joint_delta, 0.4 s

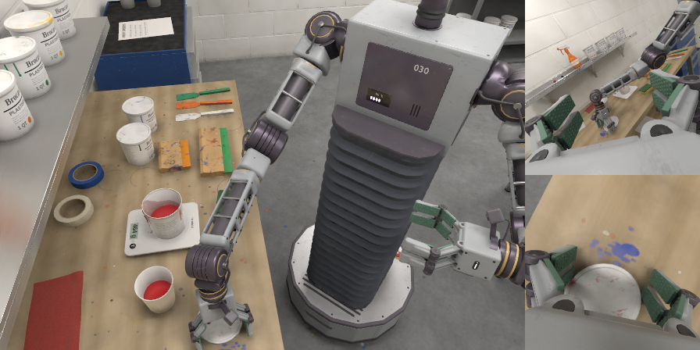R joints 50 4 -32 47 -142 75 -38, 762 -75 13, 20 28 -94, 83 -56 1, 109. L joints 8 30 10 120 -68 79 -63, 485 182 364, 16 -98 -7, -97 -14 -22, 112. Torso joints 458. Camera 976 205 933, -56 -42 -72, -59 80 0

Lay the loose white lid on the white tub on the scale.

R500500500499500499500494
